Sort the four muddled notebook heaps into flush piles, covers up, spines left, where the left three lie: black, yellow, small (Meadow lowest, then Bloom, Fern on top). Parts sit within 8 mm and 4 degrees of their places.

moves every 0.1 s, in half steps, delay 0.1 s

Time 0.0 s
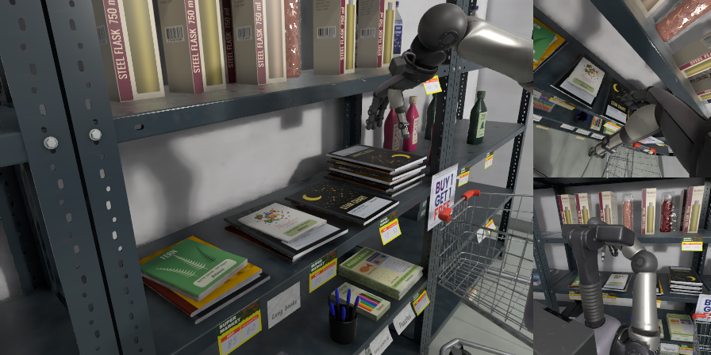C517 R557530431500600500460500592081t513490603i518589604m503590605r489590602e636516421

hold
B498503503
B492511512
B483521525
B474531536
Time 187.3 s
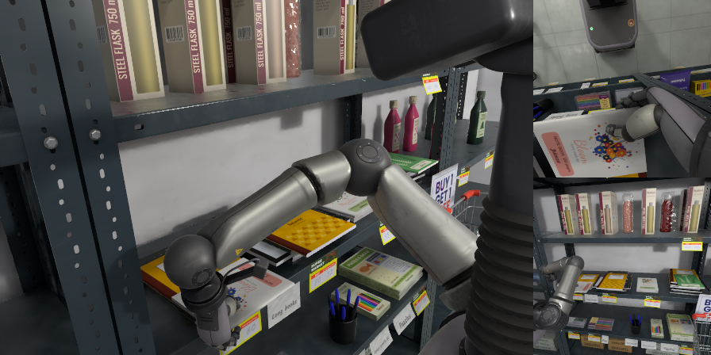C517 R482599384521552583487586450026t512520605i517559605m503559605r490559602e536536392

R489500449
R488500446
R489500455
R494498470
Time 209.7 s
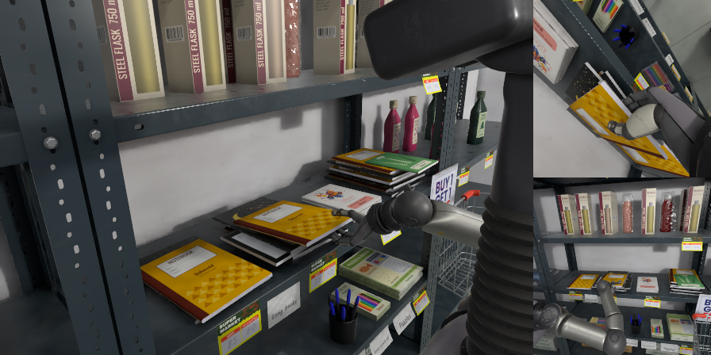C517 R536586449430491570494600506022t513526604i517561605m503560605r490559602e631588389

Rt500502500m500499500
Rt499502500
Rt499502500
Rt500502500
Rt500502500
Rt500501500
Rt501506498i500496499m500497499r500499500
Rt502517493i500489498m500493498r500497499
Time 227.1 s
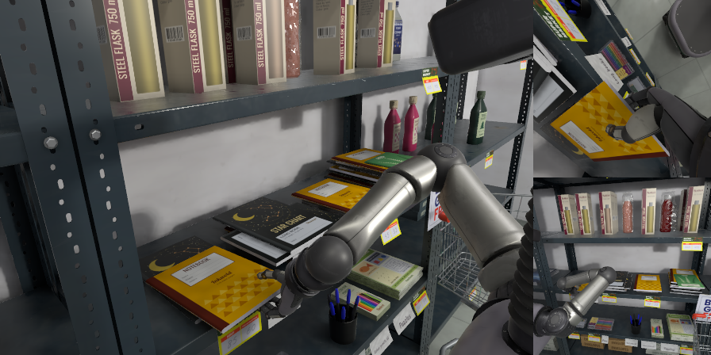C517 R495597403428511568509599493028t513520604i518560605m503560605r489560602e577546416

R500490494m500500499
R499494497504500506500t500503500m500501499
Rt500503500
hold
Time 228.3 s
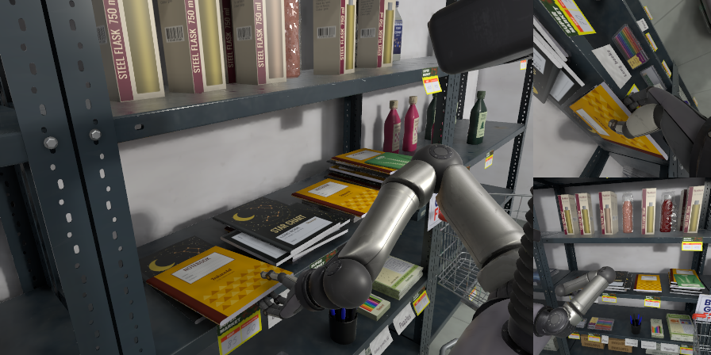C517 R495594402427492568494600506018t513529604i518560605m503560605r489559602e576546416

Rt499500500i500500501
Rt500506498i500495499m500498499r500499500
Rt502517492i500488497m500494498r500497499
Rt504528485i499481494m500490497r500495499
Rt504525484i499482493m500491497r500495499
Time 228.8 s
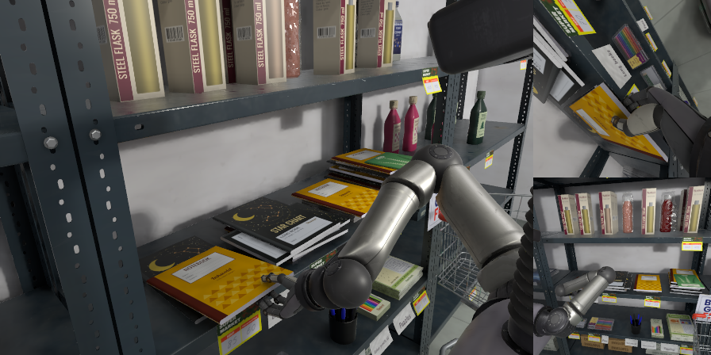C517 R495594402427492568494600506006t513538601i518556605m503557604r489558602e576546416

Rt503522487i499482494m500492498
Ri500482493r500496499
Rt504522487m501491498
Rt504524486i500481493m501491497
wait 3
R501496498
R501482496503500503500
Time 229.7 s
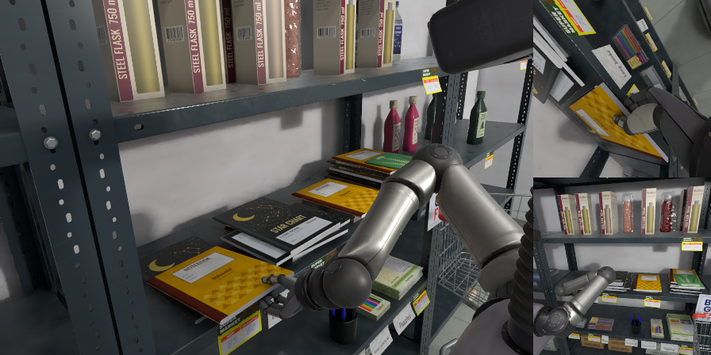C517 R495594402427492568494600505004t513539601i517555604m503556604r489556601e576546416

R501462496506500507500
R501434496511500511500
R501416496512500513500t504525484m500490496
R501412496513500516500
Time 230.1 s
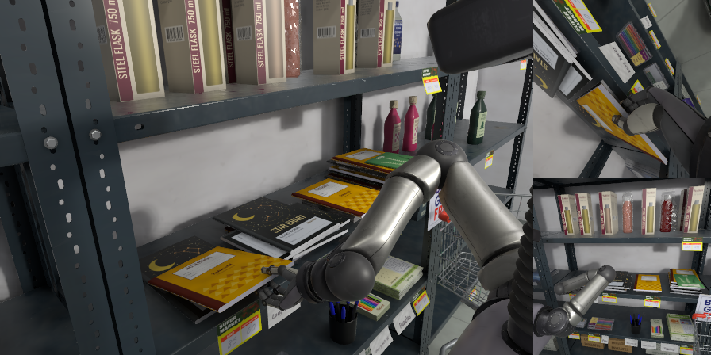C517 R495587402427487567491599509005t513537602i517555604m503556604r489555601e577544415

R501422496511500515500
R500450496
R499474497504500506500t504527483m501491497r501498500
hold
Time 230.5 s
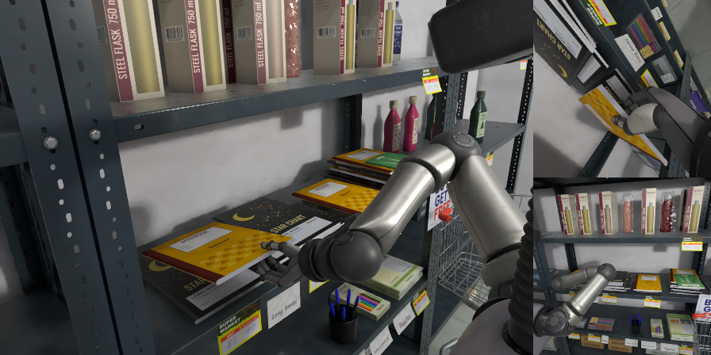C517 R496575402428479567485598514005t513537602i517554604m503555604r489554601e581540413

hold
hold
R509498527
R519500558
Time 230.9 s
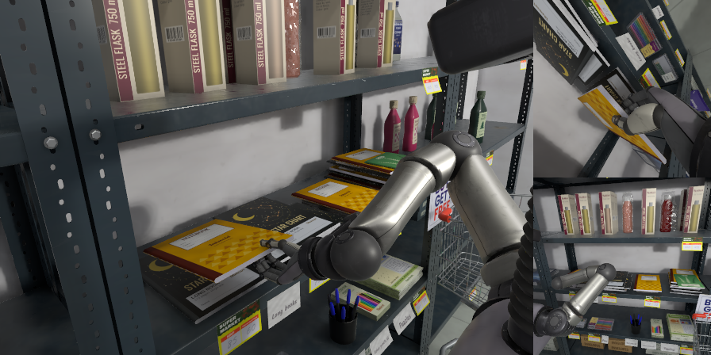C517 R496574402428478566484598515005t513537602i517554604m504556604r490555602e582539413

R530498597
R536498616501502503500
R543498629
R552498635
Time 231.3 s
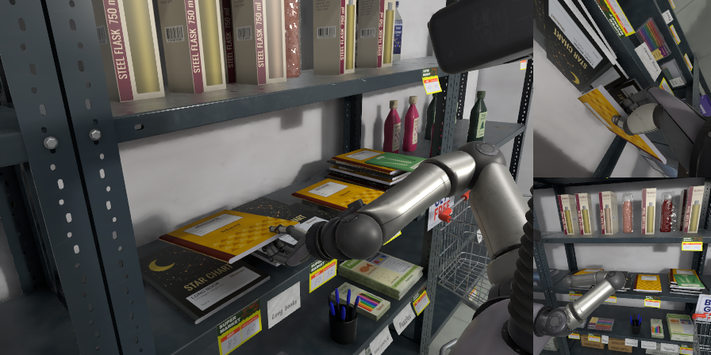C517 R500574416429478567484598515005t513537602i517554604m504556604r490555602e595546416

R563498633
R574498628502502501500
R587498620
R598496616
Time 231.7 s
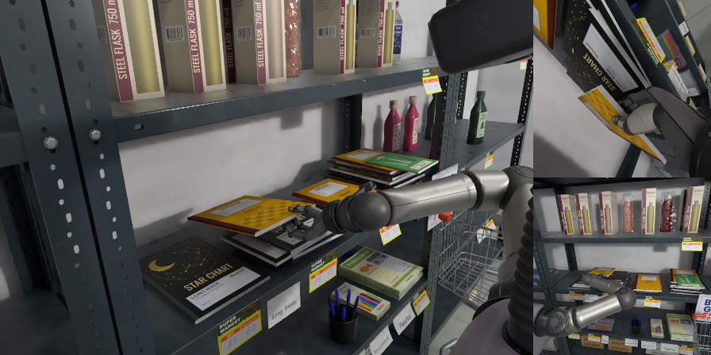C517 R512575441429478567484598515005t513537602i517554604m504556604r490555602e615558416

R608496615
R614496617501502503500
R614498617
R614498613
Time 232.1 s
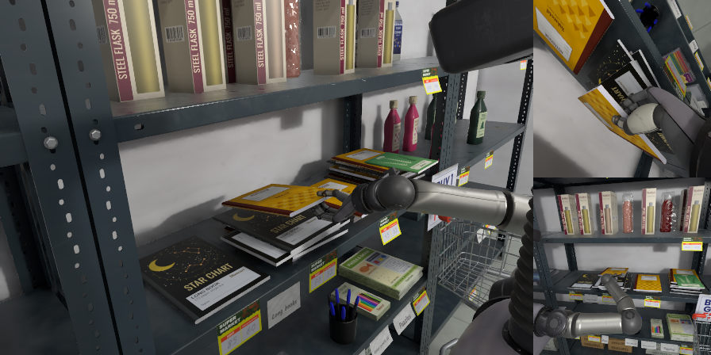C517 R531574462430478568484598515005t513537602i517554604m504556604r490555602e631574408

R617496604504502501500t504528482i500482494m500490497
R622496595
R636496583
R645496574502502501500
